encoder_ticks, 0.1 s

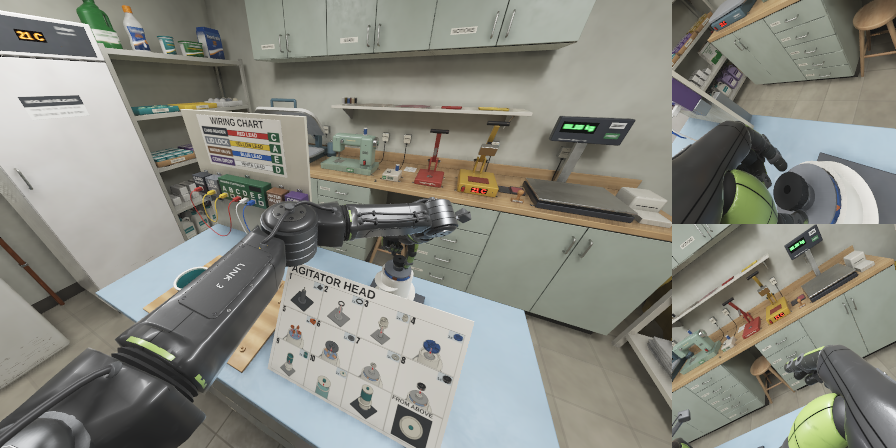R joints 64 104 -45 113 -57 36 -122, 442 -366 470, 40 83 -38, 90 -44 -4, 96, tips 15 -12 123, 21 106 124, 4 106 125, -13 107 122, -28 104 102. L joints 94 7 -97 61 60 -92 100, 633 71 220, 1 -1 -100, -70 -71 0, 28, tips 15 -17 125, 15 -76 125, 7 -43 74, -10 -40 66, -22 -39 59. Torso joints 455. Base. Camera 104 34 646, 77 35 -53, 41 -91 0
2778,3236,1534,3337,1397,2463,665,96,15,-12,123,21,106,124,4,106,125,-13,107,122,-28,104,102,3117,2124,945,2743,2730,1002,3187,28,15,-17,125,15,-76,125,7,-43,74,-10,-40,66,-22,-39,59,455,0,0,2048

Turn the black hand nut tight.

2777,3236,1536,3339,1395,2463,668,96,15,-12,123,21,106,124,4,106,125,-13,107,122,-28,104,102,3106,2064,954,2640,2740,933,3254,28,15,-17,125,15,-76,125,7,-43,73,-10,-40,65,-22,-39,59,455,0,0,2048
